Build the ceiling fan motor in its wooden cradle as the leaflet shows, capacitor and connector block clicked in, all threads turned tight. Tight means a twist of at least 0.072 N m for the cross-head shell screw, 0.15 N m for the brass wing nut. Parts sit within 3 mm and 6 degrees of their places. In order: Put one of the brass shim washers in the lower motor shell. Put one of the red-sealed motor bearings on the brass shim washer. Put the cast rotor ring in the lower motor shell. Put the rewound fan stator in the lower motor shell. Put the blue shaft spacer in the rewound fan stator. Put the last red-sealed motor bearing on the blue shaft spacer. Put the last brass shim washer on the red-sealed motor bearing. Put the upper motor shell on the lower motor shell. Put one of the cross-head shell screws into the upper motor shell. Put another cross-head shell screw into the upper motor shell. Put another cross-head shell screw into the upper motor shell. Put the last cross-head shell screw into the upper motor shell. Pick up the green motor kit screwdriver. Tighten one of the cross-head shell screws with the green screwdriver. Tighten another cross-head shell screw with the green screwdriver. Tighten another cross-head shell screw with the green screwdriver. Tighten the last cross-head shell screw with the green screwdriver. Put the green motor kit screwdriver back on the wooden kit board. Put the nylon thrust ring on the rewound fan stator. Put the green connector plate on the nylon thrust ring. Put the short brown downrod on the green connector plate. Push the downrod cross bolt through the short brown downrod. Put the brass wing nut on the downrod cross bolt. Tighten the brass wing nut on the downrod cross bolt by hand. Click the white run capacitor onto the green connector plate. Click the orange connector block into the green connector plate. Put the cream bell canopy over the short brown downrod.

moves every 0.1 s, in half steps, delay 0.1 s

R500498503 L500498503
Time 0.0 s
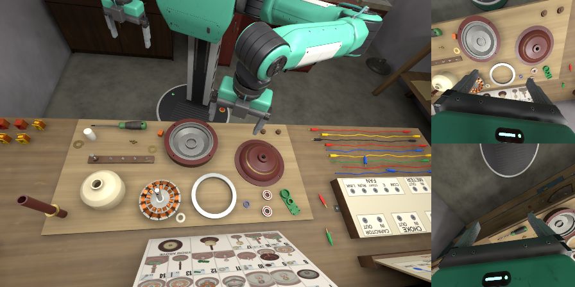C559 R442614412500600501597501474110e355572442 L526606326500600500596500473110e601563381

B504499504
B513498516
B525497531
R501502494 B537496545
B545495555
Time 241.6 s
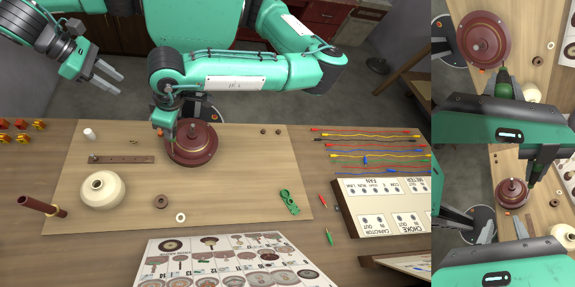C559 R447611355567574506509500400044e336593404 L485625329500600500459500409029e575573352

L502504503499616498500e502512499
L504504502499614498500
L504504502499614498500
L506504501500616500500e504514499
L506504501500616500500
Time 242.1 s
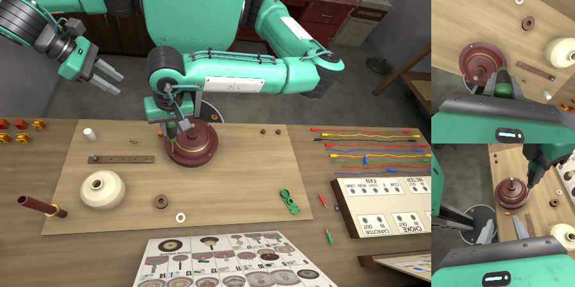C559 R447611355567574506509500400044e336593404 L485625329500600500400500491029e575576352

L505504504497616500500
L505502504497608500500e502510499
L504496499500562500500
L503488500500508500500
L501488502500448500500
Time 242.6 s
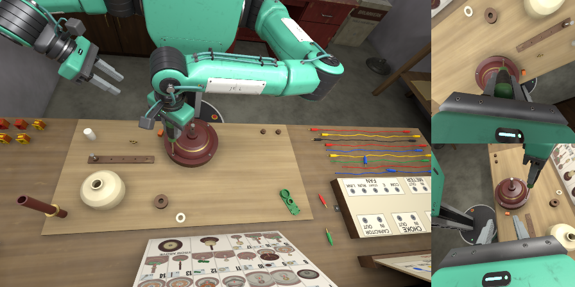C559 R447611355567574506509500400044e336593404 L486624329500600500416499555029e576578352

L500492503500406500500
L498496504500386500500e496488501
L498498504500382500500
L498498504500380500500e496488501
L501498502501382502500
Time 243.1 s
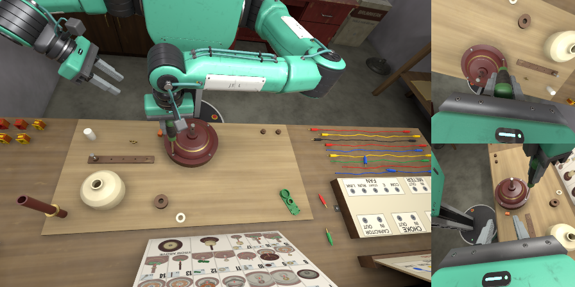C559 R447611355567574506509500400044e336593404 L485624329500600500409500459029e575575352

L504496502500382503500e498488501
L500498500500382500500
L498498501500382500500e494484502
L500498500501382502500
L503496500500382503500e501480504
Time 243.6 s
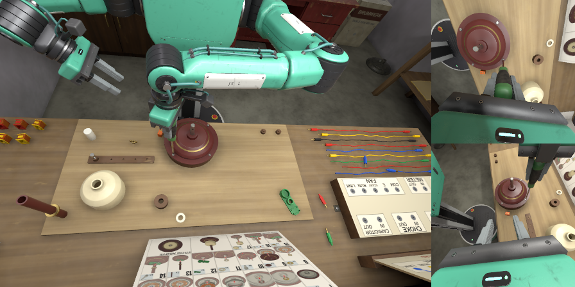C559 R447611355567574506509500400044e336593404 L485624329500600500495500400029e575571353

L503498498501380502500
L504500499501382502500
L500500500500390500500e497486502
L501500502500432500500
L501498502500476500500
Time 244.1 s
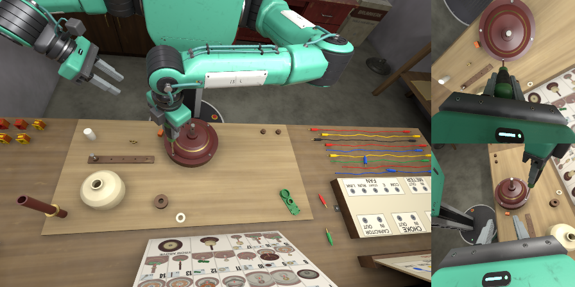C559 R447611355567574506509500400044e336592404 L485624328500600500579500438029e574567353

L502498503
hold
L502500503
L501504502500504500500
L501508502500514500500
L501506502500550500500
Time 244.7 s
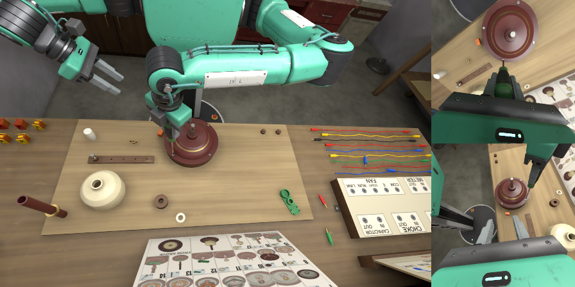C559 R447611355567574506509500400044e336593404 L485625328500600500579500438029e574567353

L503504505498586501500e500514497
L502504503500604500500
L502504506499606498500
L503504505499608498500e499520496
L505504504500610500500
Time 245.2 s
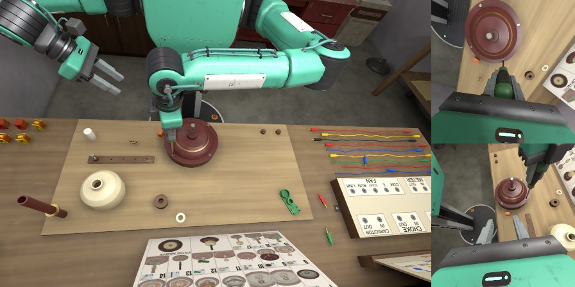C559 R447611355567574506509500400044e336593404 L485625329500600500508500400029e575571353

L505504504500608500500e500516497
L503504505499608498500
L504504502499608498500
L504504502499610498500e498516497
L504504502499608498500
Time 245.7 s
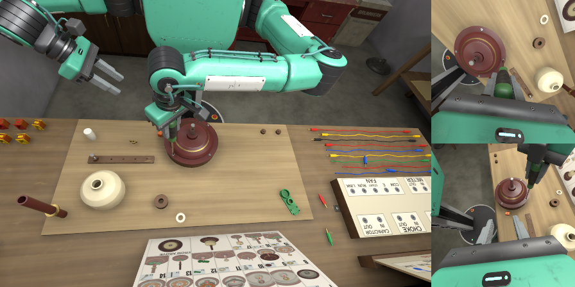C559 R447611355567574506509500400044e336592404 L485625329500600500421500439029e575575352

L504504502499610498500e499512498
L504504502499608498500
L504504502499610498500
L504504502499608498500e502510499
L504504499500608500500
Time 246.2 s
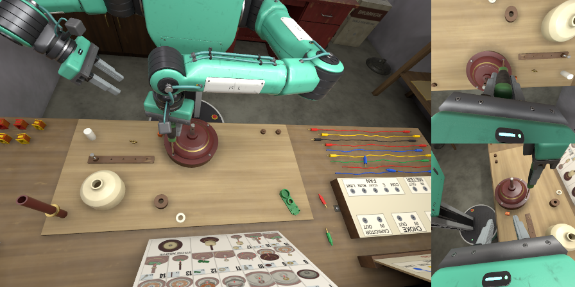C559 R447611355567574506509500400044e336593404 L485625329500600500406500534029e575577352

L504504499500608500500
L501498502500474500500e497498500
hold
hold
hold
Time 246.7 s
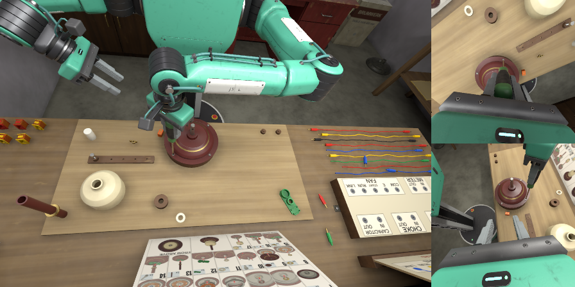C559 R447611355567574506509500400044e336592404 L486625329500600501414500550029e575578352

hold
L502498503498504501500
L502496503498510501500
L502490503
L502482503498500501500
